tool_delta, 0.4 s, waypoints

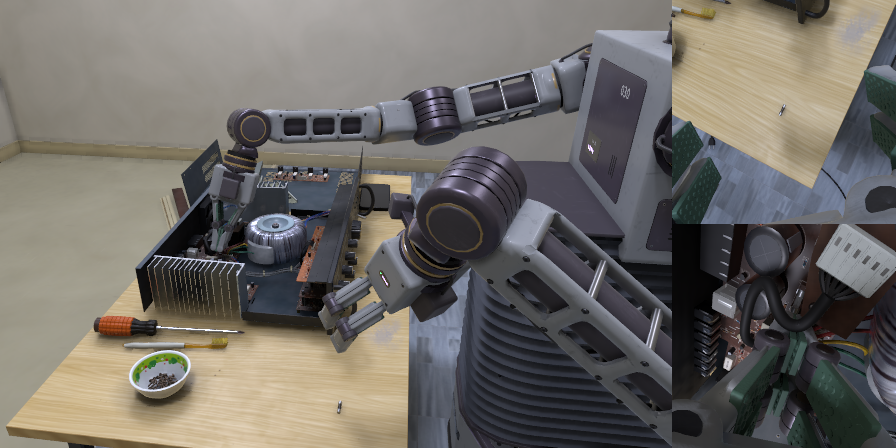R -227 496 917, -26 91 -31, 97 25 -8, 0. L 49 375 510, -29 84 46, 84 -1 54, 112. Camera 558, 0 45 89, 100 0 0

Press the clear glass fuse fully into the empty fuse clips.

R498501501496503468500 L500500500
